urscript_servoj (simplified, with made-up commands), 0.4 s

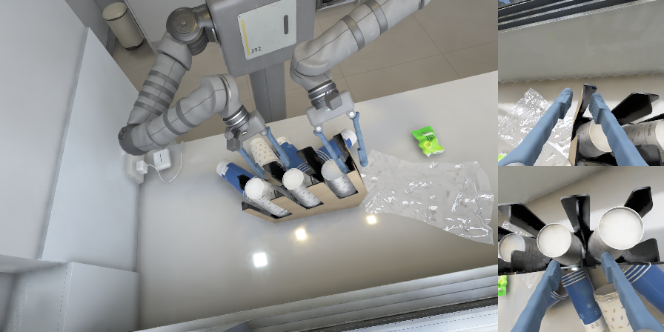R joints 62 47 -48 133 -154 113 44, 496 -134 210, 50 30 -81, -4 -93 -37, 64. L joints 122 17 -112 114 -151 98 54, 598 38 290, 81 12 -58, -12 -92 -36, 28. Camera 825 -194 866, -47 0 -88, 28 95 -16
right: servoj([1.0802, 0.8142, -0.8380, 2.3264, -2.6800, 1.9684, 0.7659])
right: rq_move(123)
left: servoj([2.1267, 0.2913, -1.9550, 1.9945, -2.6276, 1.7169, 0.9479])
left: rq_move(198)

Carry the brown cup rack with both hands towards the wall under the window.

right: rq_move(193)
left: rq_move(255)
